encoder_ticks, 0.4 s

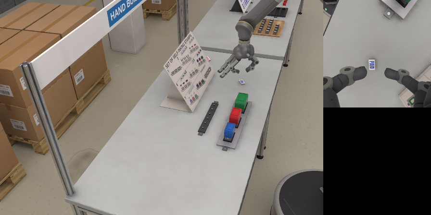R joints 76 54 20 93 -38 45 -47, 343 -516 962, 0 0 -100, 99 -12 0, 35, tips 0 -33 158, 30 125 157, 0 25 160, -30 120 161. Torso joints 943. Base. Camera 1157 1015 2028, -17 -78 -60, -96 27 -7
2912,2663,2277,3102,1616,2555,1509,35,0,-33,158,30,125,157,0,25,160,-30,120,161,943,0,0,2048

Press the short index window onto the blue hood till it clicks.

2936,2725,2269,3043,1601,2545,1442,31,0,-28,158,30,124,157,0,26,160,-30,123,158,943,0,0,2048
